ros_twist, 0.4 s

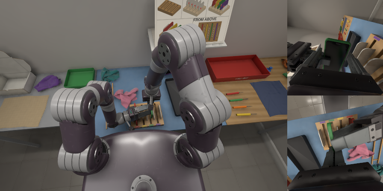R 345 -60 990, 2 0 -100, -6 100 0, 8. L 312 -50 967, 27 -96 0, 0 0 -100, 82. Base. Head -3 60. Camera 9 -3 1673, 50 -3 -87, -5 -100 0

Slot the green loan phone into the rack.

right_twist: {linear: {x: 0.000, y: 0.001, z: 0.000}, angular: {x: 0.00, y: 0.00, z: 0.00}}
right_gripper: {position: 0.000}
left_twist: {linear: {x: -0.001, y: 0.086, z: 0.002}, angular: {x: 0.02, y: -0.04, z: -0.02}}
left_gripper: {position: 0.082}
cmd_vel: {linear: {x: 0.000, y: 0.000}, angular: {z: 0.000}}
head: {pan: 0.00, tilt: 0.00}
